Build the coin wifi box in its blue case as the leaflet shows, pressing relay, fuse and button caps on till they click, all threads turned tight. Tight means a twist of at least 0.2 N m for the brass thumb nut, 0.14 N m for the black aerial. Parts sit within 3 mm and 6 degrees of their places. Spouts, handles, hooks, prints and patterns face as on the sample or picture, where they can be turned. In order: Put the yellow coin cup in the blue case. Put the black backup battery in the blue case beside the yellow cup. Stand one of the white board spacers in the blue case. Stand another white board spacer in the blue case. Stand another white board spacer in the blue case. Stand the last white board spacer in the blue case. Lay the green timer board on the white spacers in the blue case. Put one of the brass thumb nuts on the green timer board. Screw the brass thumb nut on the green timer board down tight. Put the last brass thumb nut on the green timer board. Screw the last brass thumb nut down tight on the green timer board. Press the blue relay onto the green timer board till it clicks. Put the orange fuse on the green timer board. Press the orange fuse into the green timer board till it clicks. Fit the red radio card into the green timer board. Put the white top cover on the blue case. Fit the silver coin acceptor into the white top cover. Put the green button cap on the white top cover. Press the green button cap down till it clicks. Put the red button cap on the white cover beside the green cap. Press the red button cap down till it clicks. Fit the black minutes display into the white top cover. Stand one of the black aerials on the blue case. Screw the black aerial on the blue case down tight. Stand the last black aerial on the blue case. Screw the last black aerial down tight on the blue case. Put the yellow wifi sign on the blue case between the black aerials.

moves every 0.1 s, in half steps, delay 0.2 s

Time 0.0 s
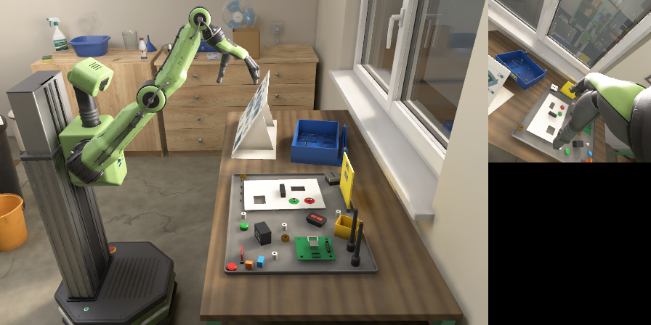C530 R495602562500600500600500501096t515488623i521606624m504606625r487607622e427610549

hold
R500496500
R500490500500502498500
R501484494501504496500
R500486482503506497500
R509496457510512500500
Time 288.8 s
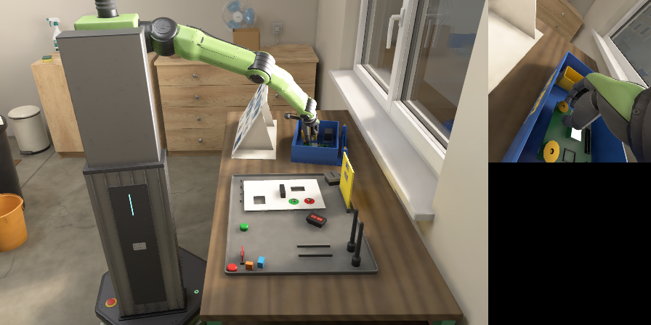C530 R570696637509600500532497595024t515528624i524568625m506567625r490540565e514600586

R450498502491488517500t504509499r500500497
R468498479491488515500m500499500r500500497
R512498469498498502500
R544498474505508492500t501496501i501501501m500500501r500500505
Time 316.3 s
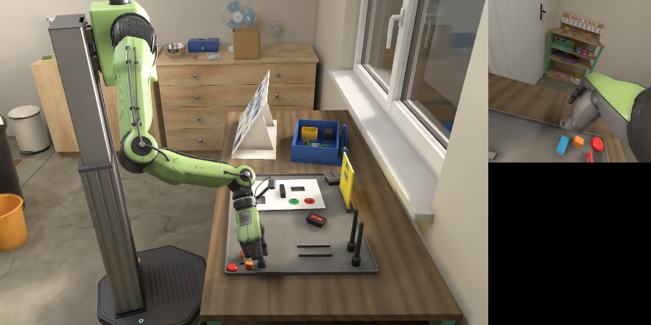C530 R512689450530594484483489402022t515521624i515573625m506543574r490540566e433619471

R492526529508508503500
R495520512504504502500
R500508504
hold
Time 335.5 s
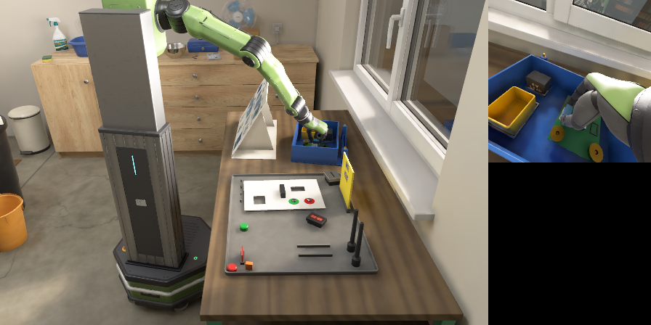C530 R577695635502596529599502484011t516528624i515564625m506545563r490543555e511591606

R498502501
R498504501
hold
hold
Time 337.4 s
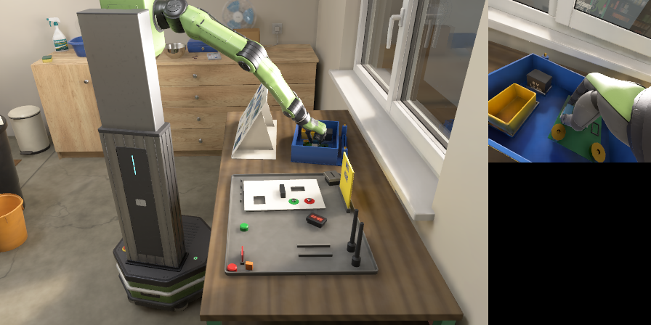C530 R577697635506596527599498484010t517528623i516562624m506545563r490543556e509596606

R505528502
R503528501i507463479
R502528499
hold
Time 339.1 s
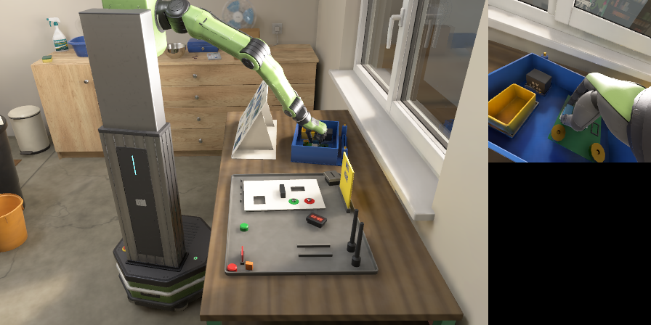C530 R577696635505596526599499484010t516528623i516562624m506545563r490543556e510593606

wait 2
Rt502522493i504479492
Rt499500500i500499500
Rt500499500i500501500
R498500501t500498500i499503500
Rt500497500i500503500
Ri500503500
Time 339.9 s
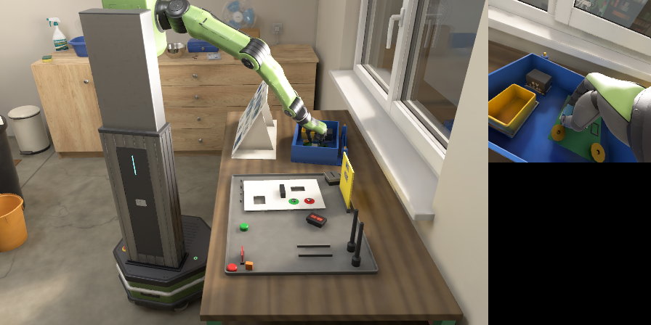C530 R577696635505596526599500484014t516526624i516564625m506545563r490543556e510593606

hold
Rt500498500i500501500m500499502r500499502
Rt500497500
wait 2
Rt500497500
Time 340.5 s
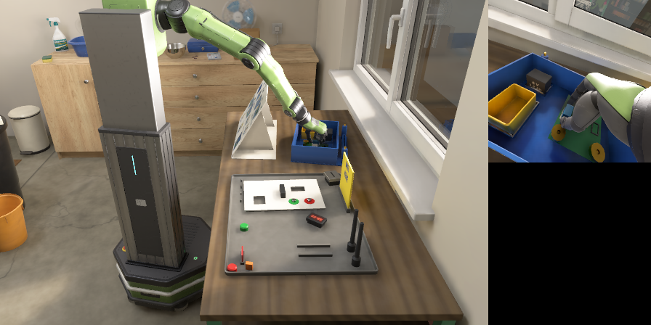C530 R577696635505596526599500484017t516524623i515567625m506544564r490542558e510593606

hold
Rt500496500
Rt499496500
R498498501500500500500
R500486500498500501500
R500476500496502502500
R502470504495506498500t500499500m500500501r500500501
R501472506493506495500t500502501i500501501m500499505r500499504
R505480515492494497500t500503501i500502501m500500506r500499505
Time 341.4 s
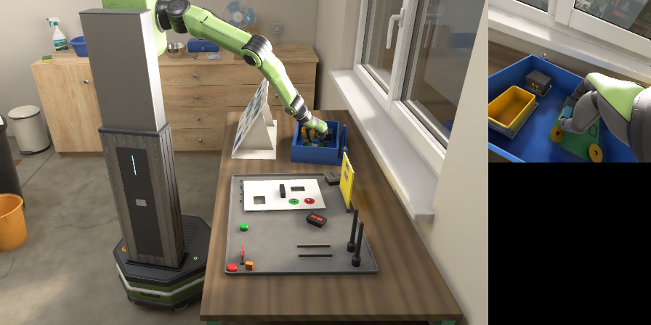C530 R577694635504597525599500483020t516520623i516567625m506544565r490542558e512589607

R507486523493478503500m500500503r500499505
R507492523496470511500i499501500m500500502r500499504
R502494519498466514500m500500502
R501492515501466515500r500500502
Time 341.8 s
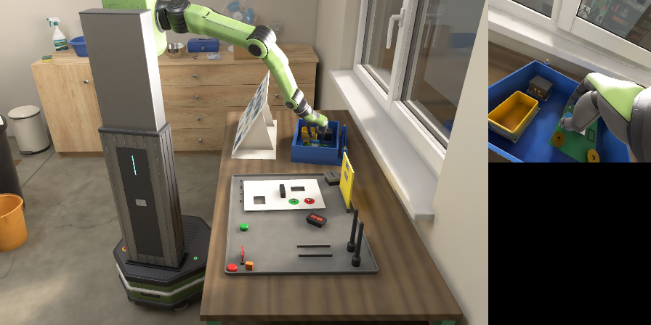C530 R578690638504598520599498487019t516522624i516569626m506544570r490541563e516583611

R497490512503466516500m500500502
R494488510505466515500m500500502
R490486507506466513500m500500502
R488484503506466513500m500500502
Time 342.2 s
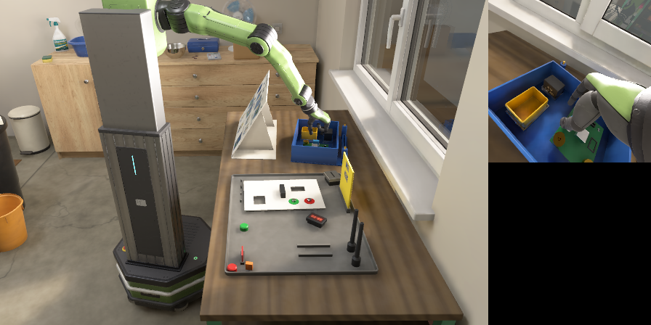C530 R578688641489597519599509512019t516523624i515570626m507544572r490540566e517582613

R486480502506466513500
R485478501508464512500
R482476500509464509500
R478476495511466508500
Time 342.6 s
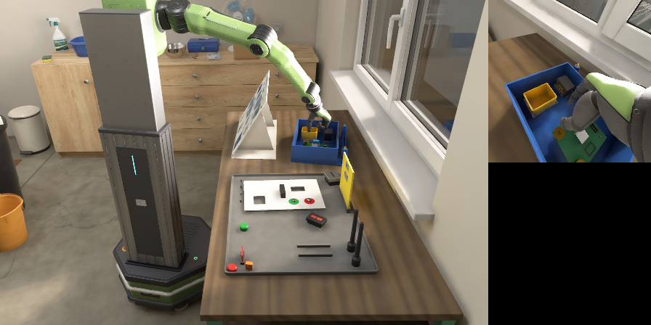C530 R575685642474595519591517536019t516523624i515570626m507543574r490540566e517583613

R477476493512468507500
R476480492512470506500
R479484493509474505500
R481490493507480501500
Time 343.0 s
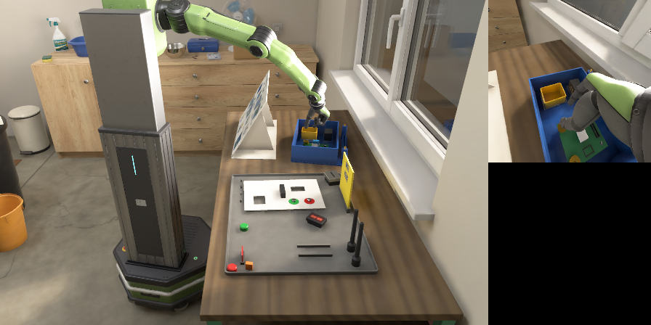C530 R571680641464592518578519559019t516523624i515570626m507543574r490540566e516584613

R484494494506486499500
hold
hold
R500500500500500500500
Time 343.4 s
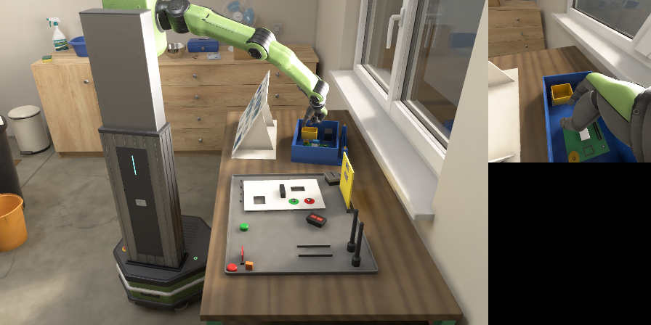C530 R567677640461590517568516572019t516523624i515570626m507543574r490540566e516585612

hold
B500500501
B500500511
B500500528
R500498504 B500500547
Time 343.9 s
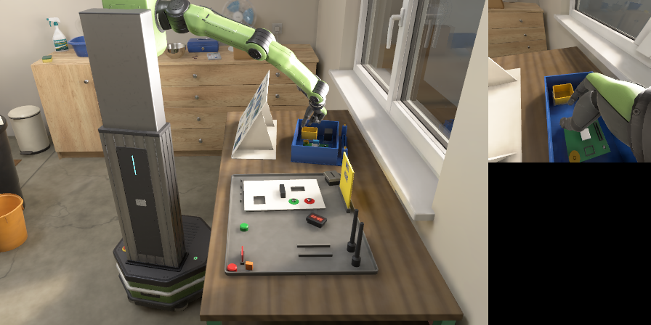C530 R566678640460590517567516573019t516523624i515570626m507543574r490540566e515586612

R499498507 B500500557
B500500558
R498500501 B500500549
B500500533
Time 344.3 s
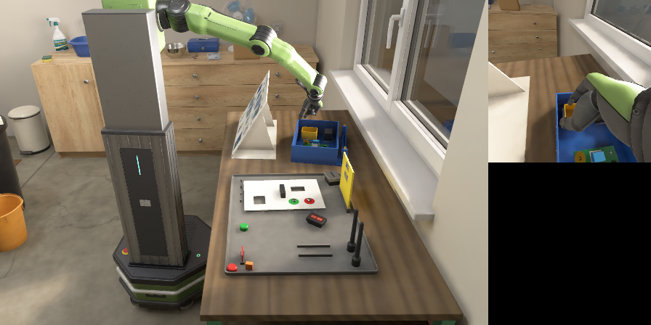C530 R565677664458590512557516581019t516523624i515570626m507543574r490540566e518586626

B499500514
R501500494 B491500502
B478500498
B463500499
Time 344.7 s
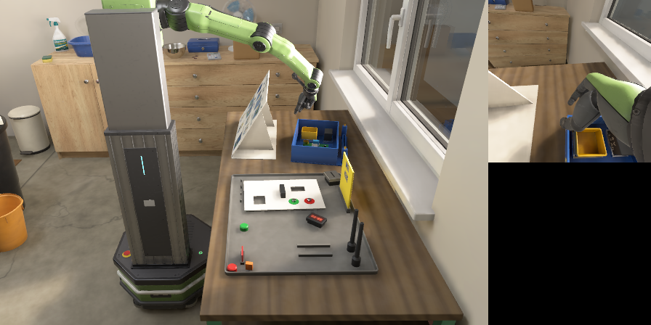C530 R562677677457590508550516585019t516523624i515570626m507543574r490540566e518585639

B452500500
B443500500
B438500500
B438500501
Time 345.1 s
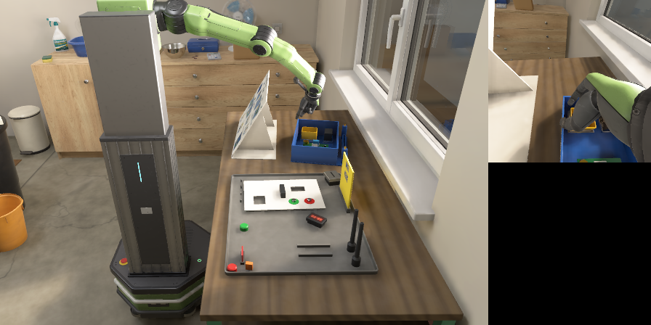C530 R562678660457590508550516585019t516523624i515570626m507543574r490540566e518586625

B442500501
B450500501
B460500501
B474500501
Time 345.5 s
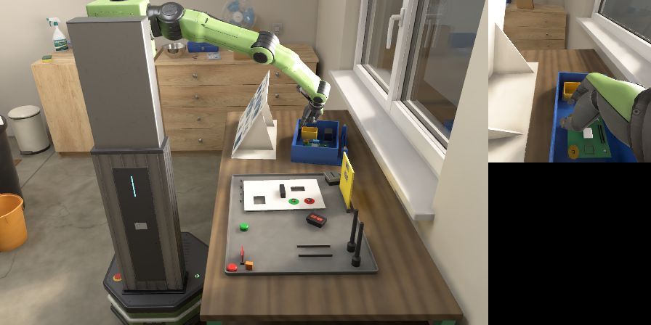C530 R562677635457590508550516585019t516523624i515570626m507543574r490540566e518586600

B489500500
B499500495
B501500487
B501500478
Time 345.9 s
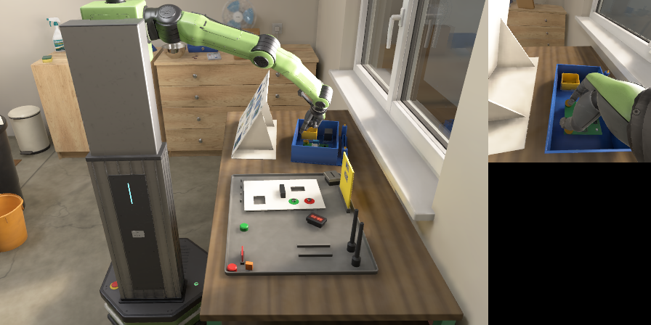C530 R562677625457590509550515585019t516523624i515570626m507543574r490540566e518586587

R501498494 B500500468
B500500459
R499500496 B500500451
B500500444
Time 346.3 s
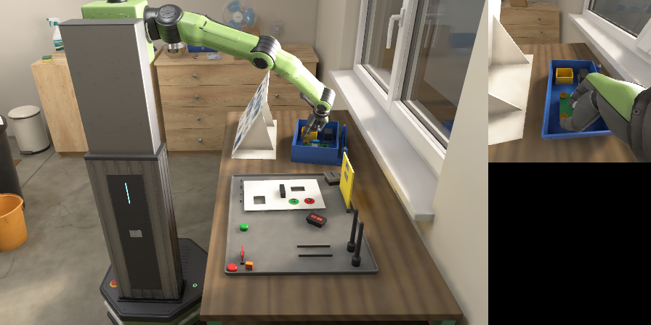C530 R564677614458590511556516582019t516523624i515570626m507543574r490540566e518586581

R500500500 B500500438
B500500432
B500500426
R499500498 B500500421
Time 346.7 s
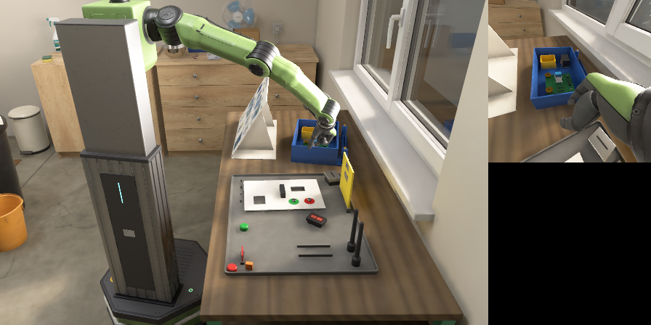C530 R567677586461590518568516571019t516523624i515570626m507543574r490540566e516586562

B500500419
B500500416
B500500415
B500500414
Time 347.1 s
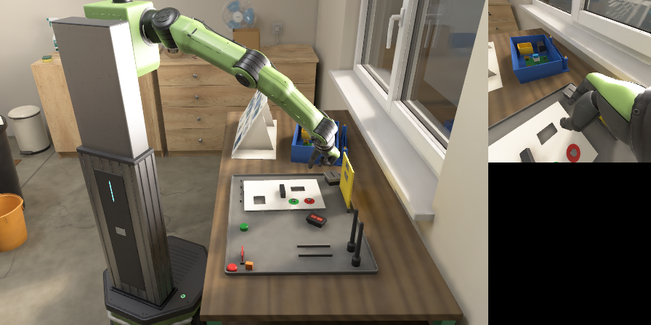C530 R562678546466590527583516554019t516523624i515570626m507543574r490540566e507586535

B500500416
B500500418
B500500420
B500500424
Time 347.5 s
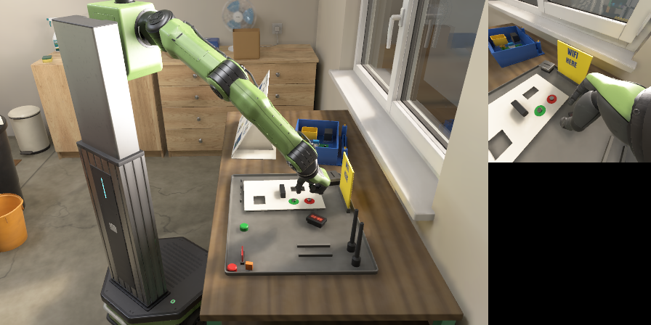C530 R546678506473590534594516532019t516523624i515570626m507543574r490540566e491586509

B500500429
B500500434
B500500441
B500500448
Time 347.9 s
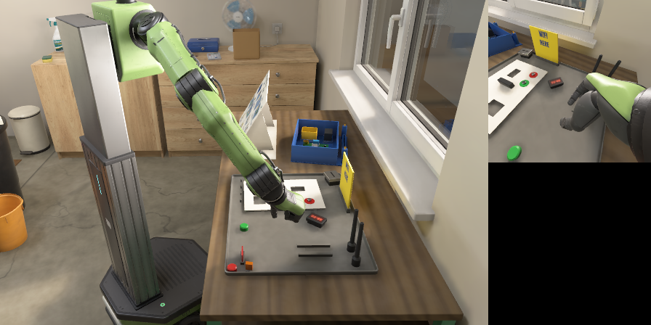C530 R525678476482590539598516511019t516523624i515570626m507543574r490540566e471586490

R501498503 B500500456
B500500465
B500500474
R501500502 B500500483
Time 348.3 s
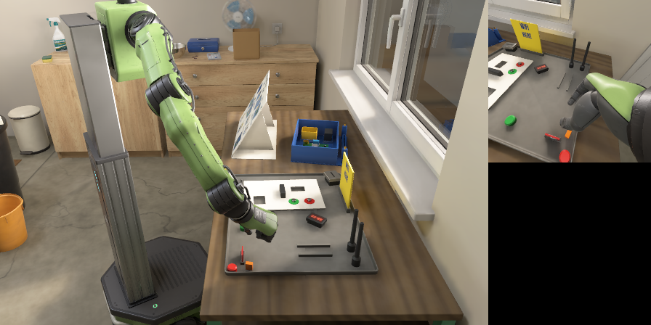C530 R508677458487590542599516496019t516523624i515570626m507543574r490540566e455586480

R503500503 B500500491
hold
hold
hold
